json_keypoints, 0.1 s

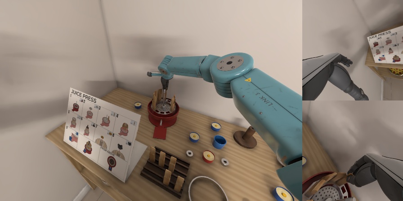R 707 -328 1035, 3 -2 -100, 84 -54 3, 3, tips 15 38 124, 22 56 126, 4 57 125. L 430 387 1268, 0 0 -100, -100 0 0, 96, tips 15 12 123, 21 -106 124, 4 -106 125. Base. Head -20 37. Camera 132 -30 1431, 75 -27 -60, -34 -94 0
{"right": {"points": [704.0, -325.9, 1154.8, 697.6, -322.0, 1034.4, 717.3, -334.7, 1035.3], "thumb": [14.8, 38.1, 124.3], "index": [21.5, 56.1, 125.6], "middle": [3.9, 57.1, 125.1]}, "left": {"points": [429.5, 386.9, 1387.7, 371.8, 386.6, 1267.5, 487.8, 386.6, 1267.9], "thumb": [15.2, 12.0, 123.1], "index": [21.2, -105.7, 124.2], "middle": [4.1, -106.2, 125.3]}, "base": [0.0, 0.0, 0.000], "head": [-0.350, 0.649]}

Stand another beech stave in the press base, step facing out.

{"right": {"points": [704.0, -325.9, 1148.8, 699.1, -322.9, 1028.5, 715.9, -333.7, 1029.2], "thumb": [16.3, 45.6, 122.3], "index": [20.5, 50.1, 123.6], "middle": [4.1, 53.5, 123.5]}, "left": {"points": [429.4, 386.8, 1387.9, 371.8, 386.6, 1267.8, 487.8, 386.6, 1268.1]}, "base": [-0.1, -0.1, 0.000], "head": [-0.348, 0.649]}
